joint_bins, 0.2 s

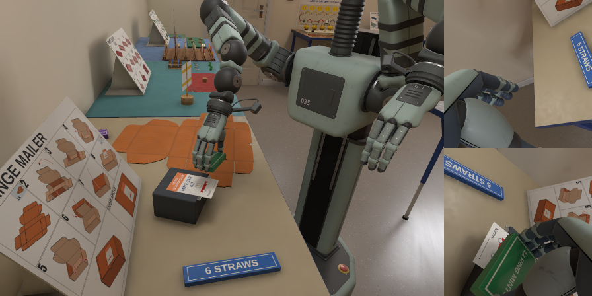R joints 129 21 58 110 44 6 -26, 513 -29 928, 2 1 -100, 91 42 2, 73, tips 13 -3 104, 18 82 105, 3 82 105, -11 82 102. L joints 170 -19 -51 122 -51 -23 -7, 420 306 1082, 0 0 -100, -100 0 0, 81, tips 13 10 103, 18 -89 104, 3 -89 105, -11 -90 102. Torso joints 642. Base. Camera 906 445 1318, -58 -65 -50, -76 65 4

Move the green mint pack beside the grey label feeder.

123 99 135 106 128 122 135 184 128 128 128 128 128 128 128 128 128 128 128 128 128 128 128 128 128 128 128 255 128 128 128 128 128 128 128 128 128 128 128 128 128 128 128 128
